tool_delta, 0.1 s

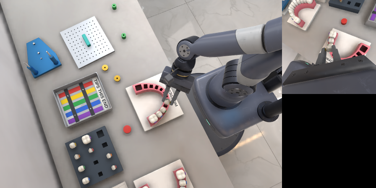R 104 897 233, -25 79 -56, -91 0 41, 22. Base. Camera 1868, 0 96 27, 100 0 0

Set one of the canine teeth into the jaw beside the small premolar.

R493499509500500500478 B500500500
